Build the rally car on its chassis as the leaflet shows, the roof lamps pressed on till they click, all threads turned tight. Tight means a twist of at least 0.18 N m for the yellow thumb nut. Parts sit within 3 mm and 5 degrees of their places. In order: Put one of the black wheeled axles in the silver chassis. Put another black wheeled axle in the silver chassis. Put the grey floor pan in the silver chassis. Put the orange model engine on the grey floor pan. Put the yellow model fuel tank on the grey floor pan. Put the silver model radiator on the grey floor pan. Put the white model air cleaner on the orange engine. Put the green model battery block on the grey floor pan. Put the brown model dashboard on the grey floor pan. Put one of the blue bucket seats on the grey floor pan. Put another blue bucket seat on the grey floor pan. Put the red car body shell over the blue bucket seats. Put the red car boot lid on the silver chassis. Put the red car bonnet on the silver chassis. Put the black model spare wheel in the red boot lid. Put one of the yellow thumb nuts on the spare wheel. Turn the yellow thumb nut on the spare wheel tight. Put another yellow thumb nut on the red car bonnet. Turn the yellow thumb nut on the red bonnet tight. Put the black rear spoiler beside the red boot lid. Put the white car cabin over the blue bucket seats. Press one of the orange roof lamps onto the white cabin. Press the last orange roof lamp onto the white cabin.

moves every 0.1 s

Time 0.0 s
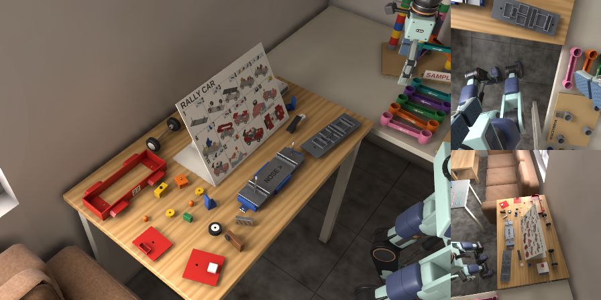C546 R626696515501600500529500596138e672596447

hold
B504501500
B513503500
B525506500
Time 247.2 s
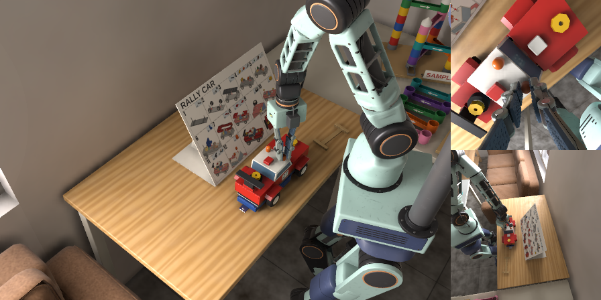C546 R543749483505599489594499534015e548605444

R499508500
R499509500
R499510500
R499509500
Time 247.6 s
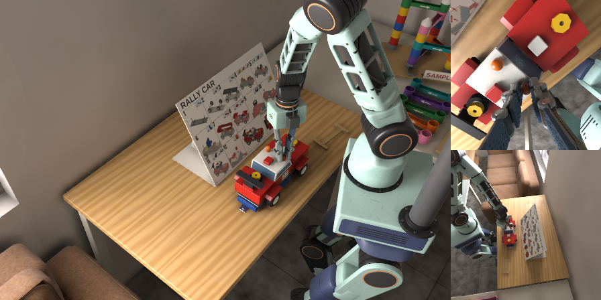C546 R543750484504599489594499534015e547606445

hold
hold
R499503500
R499499500
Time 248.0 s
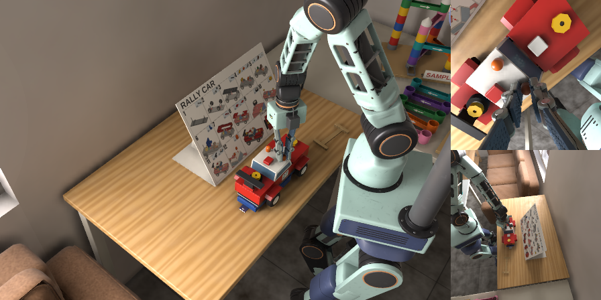C546 R543750484504599489594500534014e547606445

R500498500
R500498500
hold
hold
R500501500
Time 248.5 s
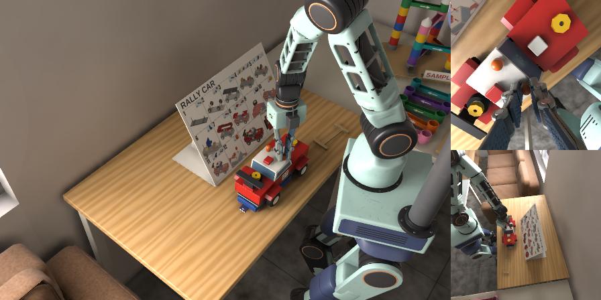C546 R543750484505599490594499534014e548606445

R500502500500500500510
R499502500
hold
hold
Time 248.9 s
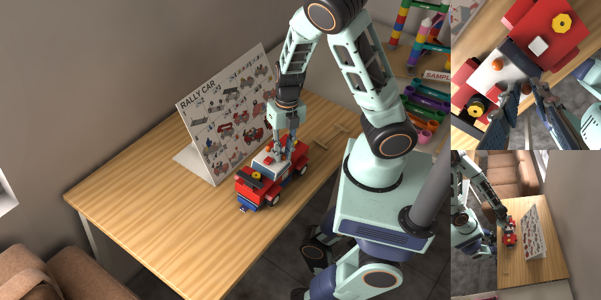C546 R543750483504599490594499534024e547606445

R500499500
R500492500501500501500
R500482500502500501523
R500470500504500501500
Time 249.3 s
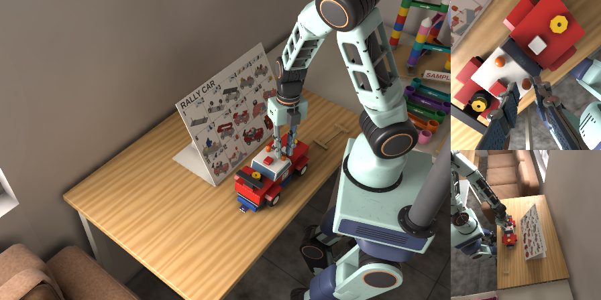C546 R543744484503600492594500534028e552603443

R500465500505500502540
R500470500505500502539e555482497
R500479500503500501500e549488509
R500482500502500500500e555491526
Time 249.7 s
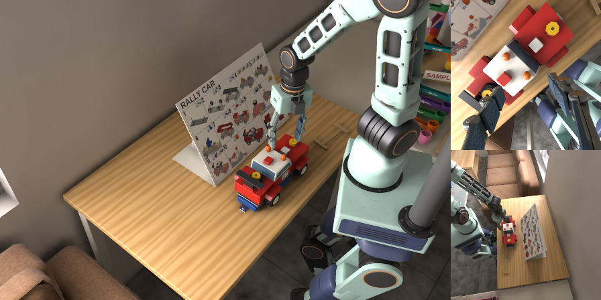C546 R542733483501600498594500534071e575595441

R500484500502500500509e560496540
R500486501e551500537
R500490501501500500500e531503521
R499494501501501500500e515501507
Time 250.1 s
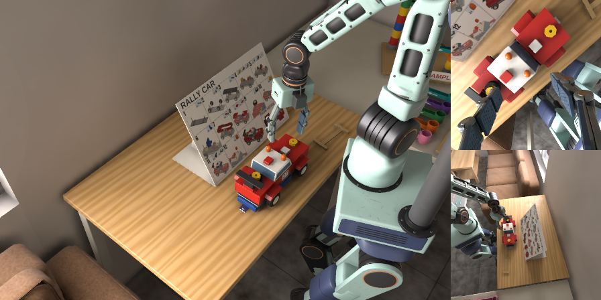C546 R542727484500600500594500534080e597595455

R500498500e503500501
Re500499499
R500500500
hold
hold
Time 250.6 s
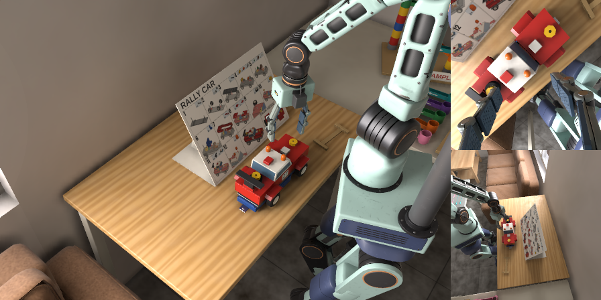C546 R542727484500600500594500534080e597595455

hold
hold
R501501499
hold
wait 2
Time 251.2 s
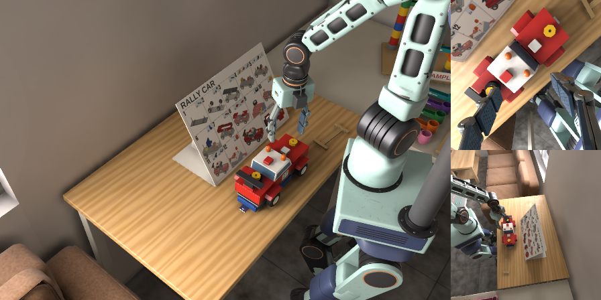C546 R543727484500600500594500534080e597595455

hold
hold
hold
hold
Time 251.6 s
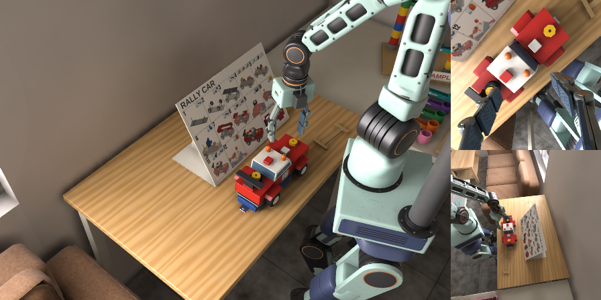C546 R543727484500600500594500534080e597595455

hold
